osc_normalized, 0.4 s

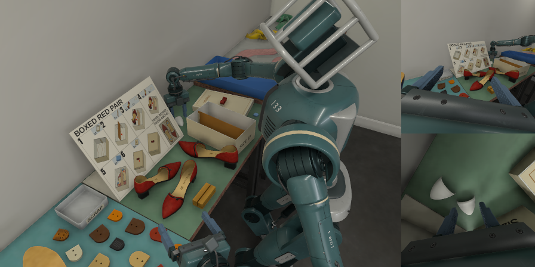R 556 -332 34, -9 12 -99, -75 -66 -1, 51. L 305 380 264, 68 -73 -7, -72 -64 -24, 110. Base. Camera 140 797 924, 20 -74 -64, -97 -24 -3

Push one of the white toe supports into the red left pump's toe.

[0.022, -0.013, 0.028, 0.050, 0.070, -0.013, 0.07, 0.000, 0.000, 0.000, 0.000, 0.000, 0.000, -1.00, 0.000, 0.000, 0.000]
